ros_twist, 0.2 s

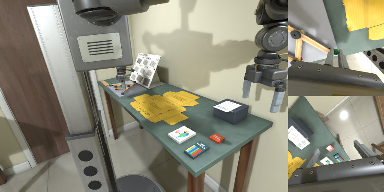R 552 -212 1000, 0 0 -100, 0 -100 0, 110. L 65 499 875, 0 0 -100, -14 -99 0, 15. Base. Camera 112 -646 1261, 8 92 -38, 99 -13 -10

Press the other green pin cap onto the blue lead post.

right_twist: {linear: {x: 0.000, y: 0.000, z: 0.000}, angular: {x: 0.00, y: 0.00, z: 0.00}}
right_gripper: {position: 0.110}
left_twist: {linear: {x: -0.091, y: 0.073, z: 0.001}, angular: {x: 0.00, y: 0.00, z: 0.00}}
left_gripper: {position: 0.000}
cmd_vel: {linear: {x: 0.000, y: 0.000}, angular: {z: 0.00}}
